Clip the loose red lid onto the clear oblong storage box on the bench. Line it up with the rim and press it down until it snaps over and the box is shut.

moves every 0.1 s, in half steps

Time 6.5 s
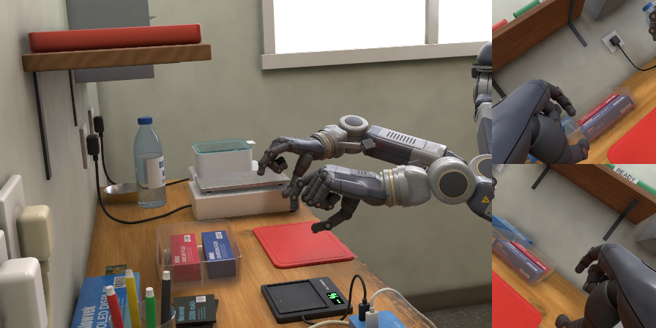C513 R509581546441571462440429462044t515507619i515587620m506543574r490540566l478539560e617585544 L520581490431571514570571487022t516479622i516427620m506455563r490457556l478458551e637602456

R502538501e497540501 L502538504e498540499
R502532501e497536498 L502532501e495536497
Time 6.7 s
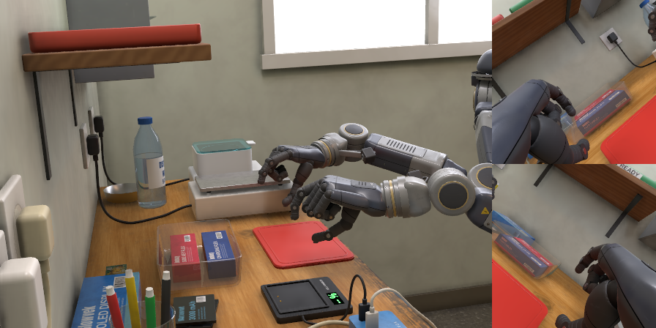C513 R509586546441571462440429462044t515507619i515587620m506543574r490540566l478539560e617590544 L520586490431571514570571487023t516479622i516427620m506455563r490457556l478458551e637606456

R502522501e495528497 L502522501e493530496
R503510502
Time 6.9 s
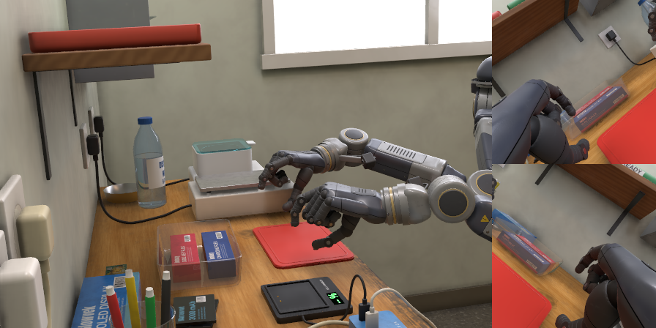C513 R509588546441571462440429462044t515507619i515587620m506543574r490540566l478539560e617593543 L520588490431571514570571487023t516479622i516427620m506455563r490457556l478458551e636610456

R502502504
hold
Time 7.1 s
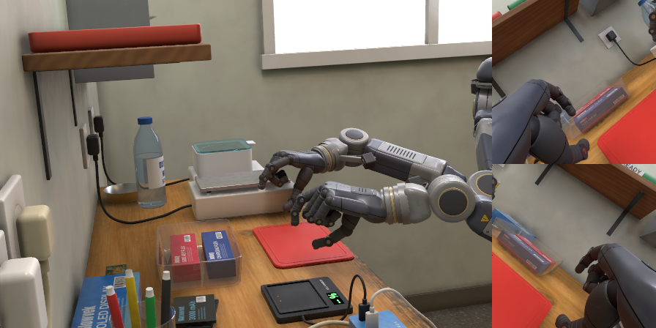C513 R509587546440571462440429462044t515507619i515587620m506543574r490540566l478539560e617593543 L520587490431571514569571487023t516479622i516427620m506455563r490457556l478458551e636610456

hold
L500502500
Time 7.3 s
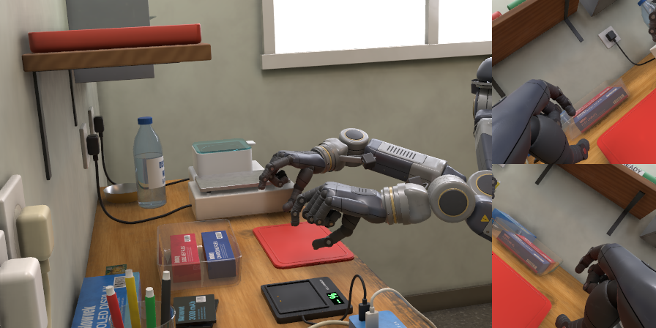C513 R509587546441571462440429462044t515507619i515587620m506543574r490540566l478539560e617593543 L520587490431571514570571487023t516479622i516427620m506455563r490457556l478458551e636610456

Lt497500500
Lt499502501i500498502m500500501r500501501l500500501
Lt500510502i499491504m500501505r500500503l501501503
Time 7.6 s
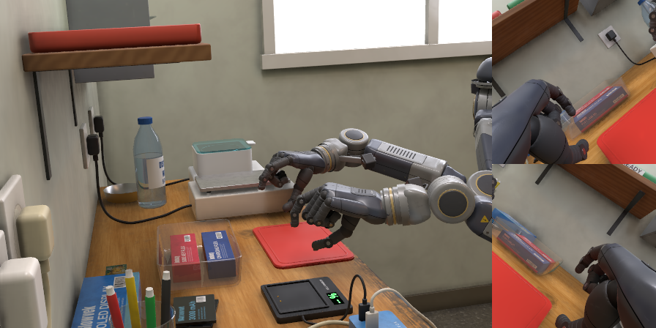C513 R509588546441571462440429462044t515507619i515587620m506543574r490540566l478539560e617593543 L520588490431571514570571487023t514479622i516427620m506455563r490457556l478458551e636610456

Lt501516502i499484505m500500506r500502508l501502507
Lt500515502i499485504m500502508r500502505l501502505
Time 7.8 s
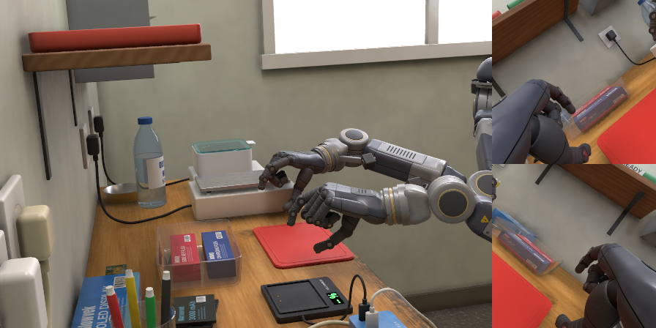C513 R509588546441571462440429462044t515507619i515587620m506543574r490540566l478539560e617593543 L520588490431571514570571487035t515487624i515418624m506456567r490458559l478460554e636610456

Lm500500507r500501503
Lt500504500r500500502l500500502
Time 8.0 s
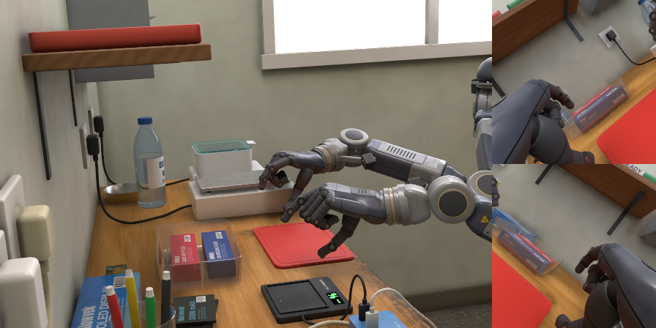C513 R509588546441571462440429462044t515507619i515587620m506543574r490540566l478539560e617593543 L520588490431571514570571487047t515496625i515410626m506457572r490459562l479461557e636610456

Lr500500502
Lm500500501r500500502
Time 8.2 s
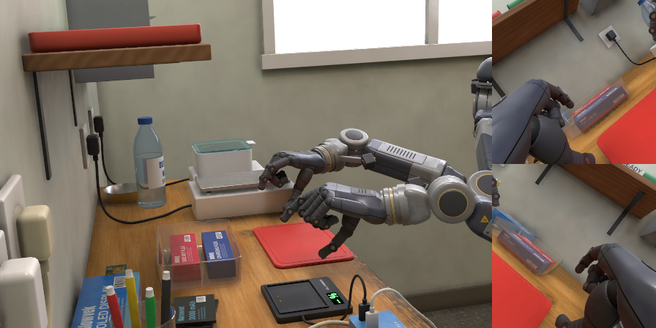C513 R509588546441571462440429462044t515507619i515587620m506543574r490540566l478539560e617593543 L520588490431571514570571487049t515496624i515409626m506456574r490459564l478461558e636610456

Lr500501502l501500502
Lt500497495i500503496
hold
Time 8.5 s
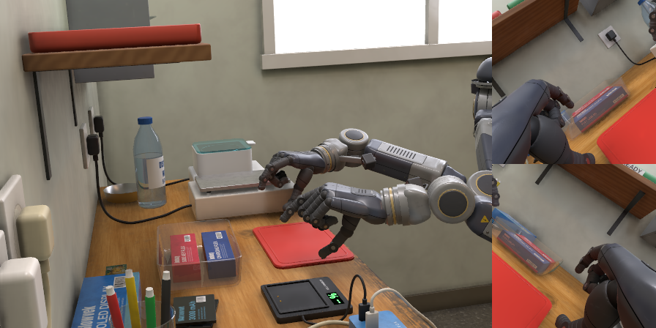C513 R509588546441571462440429462044t515507619i515587620m506543574r490540566l478539560e617593543 L520588490431571514570571487047t515496624i515410625m506456574r490460566l479461559e636610456

Lt500497497i500503497
Lt500501500i500499500
